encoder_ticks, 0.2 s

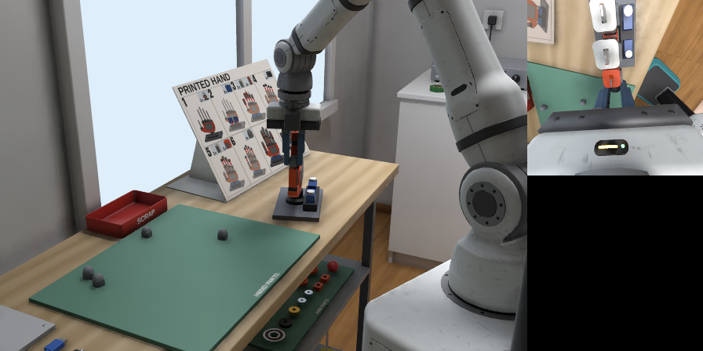R joints 5 28 103 0 50 -138, 582 -48 147, 0 0 -100, -74 -68 0, 18. Torso joints 476. Base. Camera -359 812 600, 72 -59 -36, -64 -77 0
2107,2364,3218,2047,2613,483,18,476,0,0,2048

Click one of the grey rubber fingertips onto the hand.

2107,2369,3219,2047,2607,482,0,475,0,0,2048
